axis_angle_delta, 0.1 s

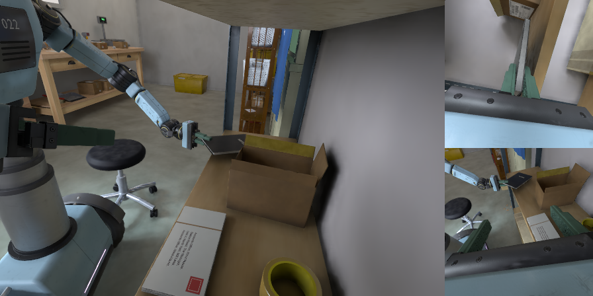R 380 -317 912, 45 80 -39, 89 -44 12, 110. L 572 219 659, 81 -59 -1, -3 -2 -100, 13. Camera 560 -609 1041, 8 89 -44, 100 -6 6

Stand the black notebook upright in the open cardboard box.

right position: 0.0 0.0 0.0
left position: -0.4 -1.8 3.7; rotation: -0.96 0.25 0.15 6.9; gripper: 0.1
